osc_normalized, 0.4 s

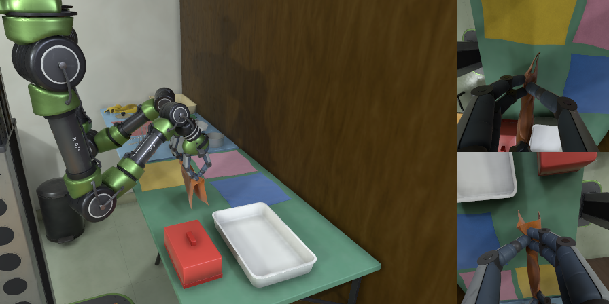R 462 -82 965, -2 0 -100, -100 0 2, 0, tips 0 -12 144, 12 -1 145, -12 -1 145. L 475 93 963, -2 0 -100, 100 0 -2, 0, tips 0 -2 142, 12 -19 144, -12 -15 146. Base. Camera 132 -1101 1523, 37 84 -40, 92 -39 3

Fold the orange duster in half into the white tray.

[0.007, 0.001, 0.008, 0.000, 0.000, 0.000, 0.99, 0.000, 0.000, 0.000, 0.000, 0.000, 0.000, 0.000, 0.000, 0.000, 0.010, -0.001, 0.009, 0.000, 0.000, 0.000, 1.00, 0.000, 0.000, 0.000, 0.000, 0.000, 0.000, 0.000, 0.000, 0.000, 0.000, 0.000, 0.000]
